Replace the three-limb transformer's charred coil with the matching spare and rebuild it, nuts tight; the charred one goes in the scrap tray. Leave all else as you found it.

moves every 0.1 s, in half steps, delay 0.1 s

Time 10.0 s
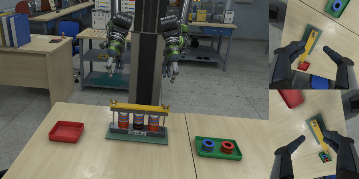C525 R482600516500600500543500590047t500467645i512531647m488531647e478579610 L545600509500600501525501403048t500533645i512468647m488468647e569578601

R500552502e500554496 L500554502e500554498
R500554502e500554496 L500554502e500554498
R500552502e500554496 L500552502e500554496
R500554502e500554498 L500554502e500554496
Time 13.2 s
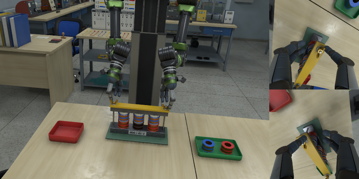C525 R480635524500600501543499590043t500471644i512531647m488531647e476606619 L548635518500600500524500403052t500537646i512468647m488468647e573607613

R557498474t500495501 L443500526t500496500
R568498506t500495501 L434498492
R556498542 L446498458t500495499
R530498563 L472496437t500496499
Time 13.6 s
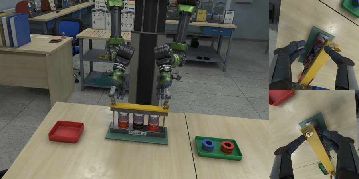C525 R488634519500600500543500590049t500465646i512531647m488531647e479605617 L541635521500600500525500403049t500534646i512468647m488468647e570606612

R490498564 L510498440
R458498551t500503500 L545498456
R439498518t500504500 L564498494t500503501
R435498486 L565498528t500504501
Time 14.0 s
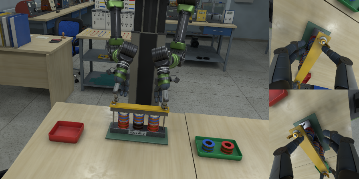C525 R487634528500600500543500590050t500464646i512531647m488531647e477607624 L542635513500600500524500403044t500529645i512468647m488468647e570604607

R452500456t500502500 L542498557
R480500437t500499500 L508498568t500502500
R518498441 L468498555
R549498460t500497500 L441498530
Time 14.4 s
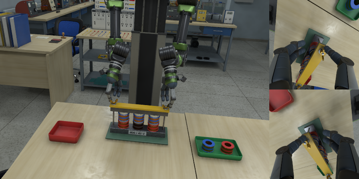C525 R480634523500600501543499590044t500470645i512531647m488531647e476606620 L548635519500600500524500403050t500536646i512468647m488468647e573607613

R564498498t500497500 L434498494t500497499
R563498530498500500500t500497500 L441498462t500496499
R536498557 L474498441
R504498568 L508498436t500499500
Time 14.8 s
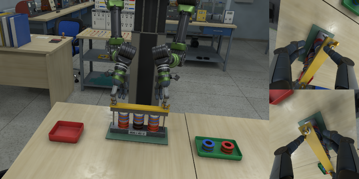C525 R490634521500600500543500590050t500464646i512531647m488531647e479605618 L539635519500600500525500403046t500532645i512468647m488468647e569605610

R468498555 L545498456
R445498532t500504499 L566498488t500503501
R436498494t500505499 L563498528
R443498464 L546498556t500503501
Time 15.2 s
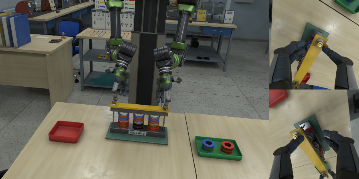C525 R487634528500600500543500590050t500465645i512531647m488531647e477607624 L543634513500600500524500403045t500531645i512468647m488468647e570604607

R470498443 L508498568t500502501
R504500438t500498501 L472498559
R538500455t500497501 L445498528t500498500
R559498482t500496501 L434500496t500496499
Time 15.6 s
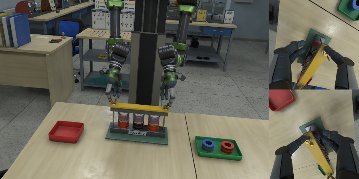C525 R481634520500600500544500590044t500470645i512531647m488531647e477605616 L546634522500600499524500403052t500537646i512468647m488468647e573607615

R559496514t500496501 L447498472
R543498535 L467498459t500497499
R521498539 L489496460
R507498536t500502500 L503498468
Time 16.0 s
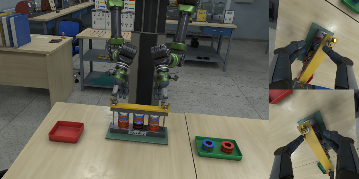C525 R490634521500600500543500590051t500464646i512531647m488531647e479605618 L538634518500600500525500403045t500530645i512468647m488468647e569605609

Rt500503500 L509498480
R500500514t500504499 Lt500503501
Rt500505499 Lt500504501
Rt500506499
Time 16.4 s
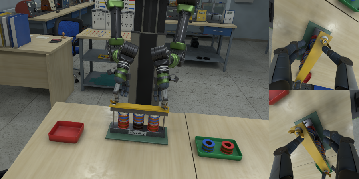C525 R490634525500600500543500590051t500464646i512531647m488531647e479606620 L539634515500600500524500403045t500531645i512468647m488468647e569604607

Lt500504500
Rt500505500 Lt500504500
hold
hold
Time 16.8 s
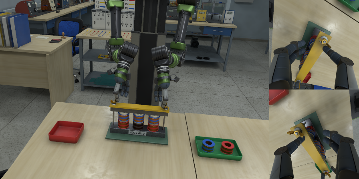C525 R490634525500600500543500590047t500467646i512531647m488531647e479606620 L539634515500600500524500403047t500533645i512468647m488468647e569604607

R496498512t500503499 L508500494
R493498522 L514500488
R479498529 L529498485
R463498527t500501500 L544498492
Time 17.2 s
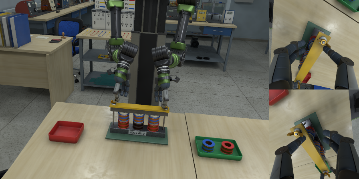C525 R490634526500600500543500590046t500468645i512531647m488531647e479606621 L540634514500600500524500403048t500533645i512468647m488468647e569604607

R448498506 L553498518t500502501
R441498482t500499500 L550498542
R456498455 L524498563
R482498439t500496501 L492498566t500499500
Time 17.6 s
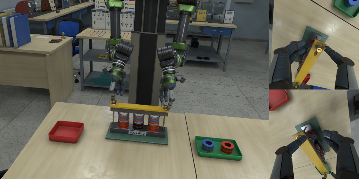C525 R483634528500600500543500590043t500471645i512531647m488531647e477607624 L547634515500600500524500403051t500536646i512468647m488468647e572605609

R520498441t500495501 L456498546t500497499
R549498460t500494501 L435500516t500495499
R562498498 L437500480t500494499
R559498530t500496500 L452498454
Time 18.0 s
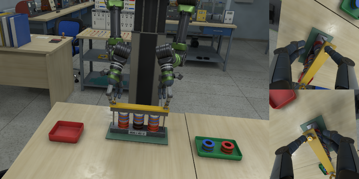C525 R485634518500600500543500590047t500467646i512531647m488531647e478604615 L542634522500600500525500403050t500535646i512468647m488468647e571606613

R538500549 L482498445t500497500
R514500554t500501500 L510498452t500499500
R494498544t500503500 L527498471t500501500
R487498530500498500500t500503500 L527498483
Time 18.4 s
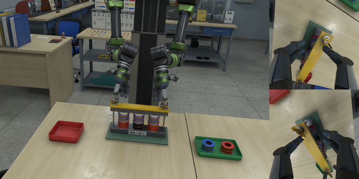C525 R490634525500600500543500590050t500464646i512531647m488531647e479606621 L539634514500600500524500403046t500532645i512468647m488468647e569604607

R497500522500492500500 L511500484500506500500
R512502514502484500500t500502500 L491502480500512500500
R520502495502472500500 L479504483502524500500
R519502475504464498500 L474504491502536500500
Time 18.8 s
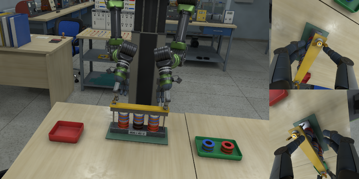C525 R490634528500600500540500592048t500466646i512531647m488531647e478607624 L541634512500600500522500402047t500533645i512468647m488468647e569604605

R514502449504458498500 L472504501502544500500
R508506432502458498500 L472508507502544500500
R504520436502468500500 L476520507502536502500
R502538452500478500500 L482536507502524502500
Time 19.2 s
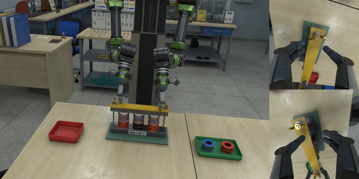C525 R492635522500600502520498598048t500467646i512531647m488531647e479605618 L537635510501600502501502400048t500533645i512468647m488468647e569603604

R501552474 L490550504
R500556490 L496554504500506500500
R500542500 L498540504
L500522502
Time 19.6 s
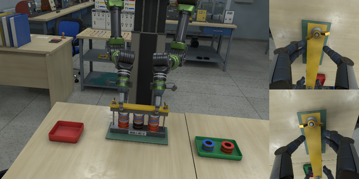C525 R492643515500600503510497599048t500467646i512531647m488531647e479604615 L535643511500600503490503401048t500533645i512468647m488468647e569604606

hold
hold
L500500502
hold
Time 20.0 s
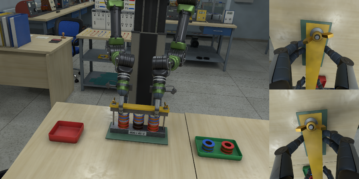C525 R492645515500600503510497599048t500467646i512531647m488531647e478604615 L535645511500600502489502401048t500533645i512468647m488468647e569604606

hold
hold
R500498500
L498498500
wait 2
L500498502
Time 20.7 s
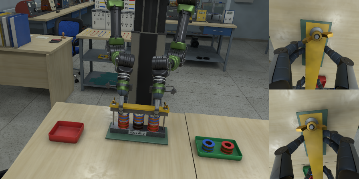C525 R492645515500600503510497599048t500467646i512531647m488531647e478604615 L534645511500600502489502401048t500533645i512468647m488468647e569604606

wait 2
R500498502500498500500t500505500i500495500m500495500 Lt500495500i500505500m500505500
L500498502500498500500
Rt500505500i500495500m500495500 Lt500495500i500505500m500505500
Rt500505500i500495500m500495500 L500498502500500500500t500495500i500505500m500505500
Rt500505500i500495500m500495500 Lt500495500i500505500m500505500
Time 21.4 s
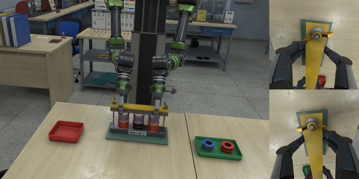C525 R492645515500600503509497600038t500472646i512527647m488527647e478604615 L534645511500600503490503401038t500528645i512473647m488473647e569604606

Rt500505500i500495500m500495500 Lt500495500i500505500m500505500
Rt500505500i500495500m500495500 Lt500495500i500505500m500505500
Rt500501500i500495500m500495500 Lt500501500i500505500m500505500
Rt500505499i500497499m500497499 Lt500496499i500502499m500503499
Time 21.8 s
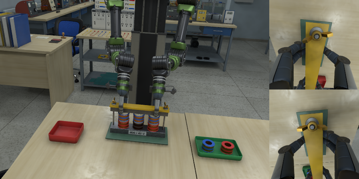C525 R492645515500600503509497600029t500476646i512522647m488522647e478604615 L534645511500600503490503401029t500525646i512478647m488478647e569604606

Rt500513495i500491497m500491497 Lt500488496i500508497m500508497
Rt500521491i500485494m500486494 Lt500479492i500513495m500513495
Rt500523490i500484494m500484494 Lt500477491i500515495m500515495
R502492502t500522491i500483494 L500494502i500516495
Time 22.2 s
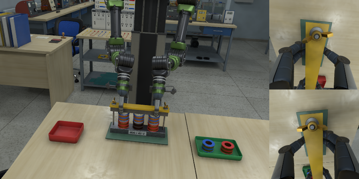C525 R492645515500600503509497600026t500477645i512521646m488521646e478604615 L534645511500600503490503401027t500523645i512479646m488479646e569604606

R502486504m500484494 L500488504t500479492m500516495
R502480504 L500480504
R502474504 L500474504
R502474504
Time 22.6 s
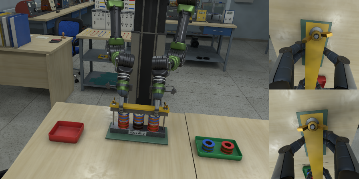C525 R492644515500600503510497599026t500478645i512521647m488521646e479604615 L534644511501600503490503401026t500523645i512479647m488479647e569604606

R500478504 L500478504
hold
R500484500
L500486500
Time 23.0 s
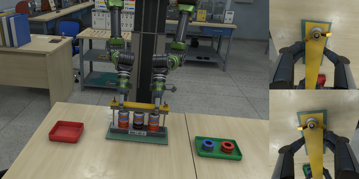C525 R492642515500600503509497600026t500478645i512521647m488521646e479604615 L534643511500600503490503401026t500523645i512479647m488479647e569604606

hold
hold
hold
L500492504
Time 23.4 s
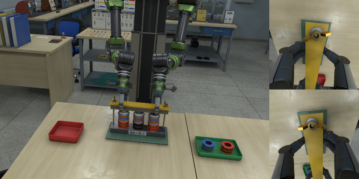C525 R492642515500600503509497600026t500478645i512521647m488521646e479604614 L535642511500600503490503401026t500523645i512479647m488479647e569604605

R500488504 L500488504
R500468504 L500468504
R500444504 L500444502
R500422502502502500500 L500422502500500500500
R502416506 L500416506
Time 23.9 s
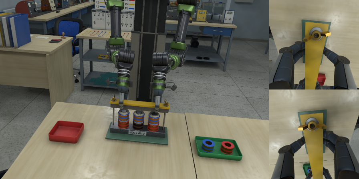C525 R492637515500600503509497600026t500478645i512521647m488521646e479603613 L534638511500600503490503401026t500522645i512479647m488479647e568603604

R503420518 L503420520502500500500
R505432538 L503432538
R506456568 L506456570
R509482598 L509482598
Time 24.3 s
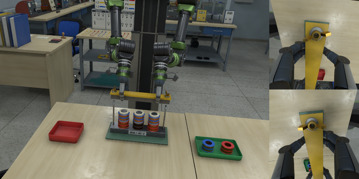C525 R493627517500600504510496599026t500478645i512521647m488521646e479603612 L535627512500600503490503401026t500522645i512479647m488479647e568603603

R512502620 L512502620
R512514626 L512516626
R512534620 L512534620
R512556606 L510554606
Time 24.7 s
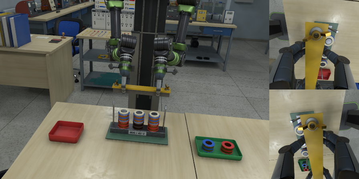C525 R495627536500600503510497599026t500478645i512521647m488521646e477608630 L537628532500600503490503401026t500522645i512479647m488479647e574608620

R509580582 L509578582
R506598558 L506596558
R503610534t500520492m500483494 L503610534
R501616518 L501618518
